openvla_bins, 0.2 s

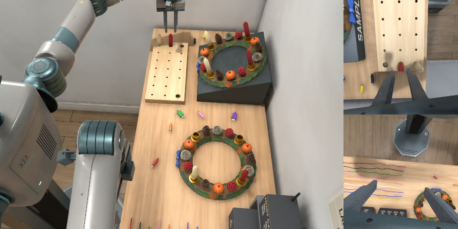R -125 194 735, 0 57 82, 14 -81 57, 128. L -6 -425 1464, 0 58 81, -100 4 -2, 33. Base. Camera 1091, -1 -57 -82

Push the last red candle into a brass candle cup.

128 128 128 128 128 128 255 128 128 128 128 128 128 66 128 128 128
